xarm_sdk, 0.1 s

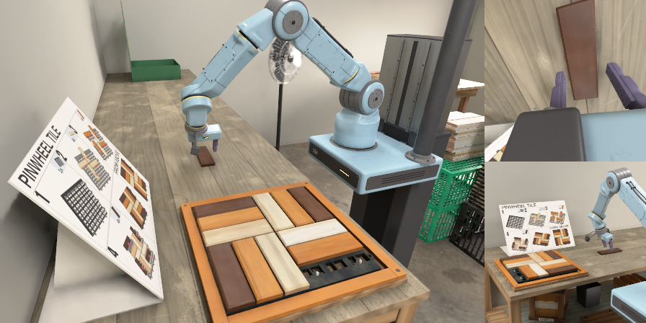R 625 -71 897, -1 -35 -94, -100 2 0, 56. Base. Camera 777 847 1304, -29 -85 -44, -95 32 0
arm.set_servo_cartesian([625.1, -70.6, 896.7, 179.9, -20.4, -91.1])
arm.set_gripper_position(665)
base.move(0.0, 0.0, 0.0)

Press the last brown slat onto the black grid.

arm.set_servo_cartesian([625.5, -73.6, 894.3, 179.9, -20.4, -91.1])
